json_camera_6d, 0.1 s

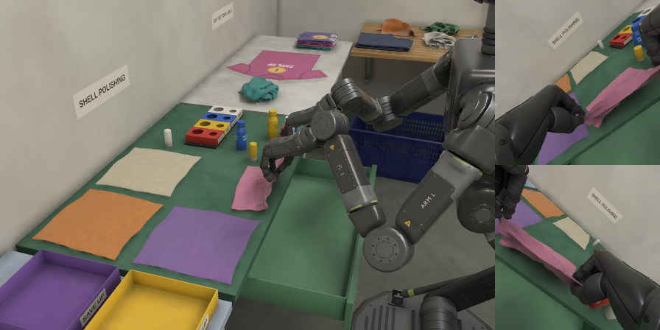R 136 -54 1420, -19 83 52, -96 -27 8, 0, tips 15 36 123, 22 48 125, 4 47 125, -12 52 121, -28 90 109. L 70 22 1249, -18 81 56, 90 36 -24, 0, tips 15 -41 124, 22 -52 126, 2 -47 124, -13 -47 122, -28 -49 109. Base. Camera 1553, -1 -87 -50
{"right": {"position": [0.136, -0.054, 1.420], "rotation": [-0.207, 0.483, -0.851, -0.960, -0.268, 0.081], "gripper": 0.000, "thumb": [0.015, 0.036, 0.123], "index": [0.022, 0.048, 0.125], "middle": [0.004, 0.047, 0.125], "ring": [-0.012, 0.052, 0.121], "little": [-0.028, 0.090, 0.109]}, "left": {"position": [0.070, 0.022, 1.249], "rotation": [0.399, -0.463, 0.792, 0.900, 0.365, -0.241], "gripper": 0.000, "thumb": [0.015, -0.041, 0.124], "index": [0.022, -0.052, 0.126], "middle": [0.002, -0.047, 0.124], "ring": [-0.013, -0.047, 0.122], "little": [-0.028, -0.049, 0.109]}, "base": [0.000, 0.000, 0.000]}

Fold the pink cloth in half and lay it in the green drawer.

{"right": {"position": [0.133, -0.067, 1.415], "rotation": [-0.209, 0.484, -0.850, -0.959, -0.271, 0.081], "gripper": 0.000, "thumb": [0.016, 0.044, 0.121], "index": [0.020, 0.041, 0.122], "middle": [0.005, 0.045, 0.124], "ring": [-0.012, 0.052, 0.121], "little": [-0.027, 0.090, 0.109]}, "left": {"position": [0.068, 0.011, 1.241], "rotation": [0.398, -0.460, 0.794, 0.900, 0.363, -0.240], "gripper": 0.000, "thumb": [0.021, -0.082, 0.100], "index": [0.018, -0.025, 0.112], "middle": [0.005, -0.038, 0.119], "ring": [-0.013, -0.047, 0.122], "little": [-0.027, -0.050, 0.109]}, "base": [0.000, 0.000, 0.000]}
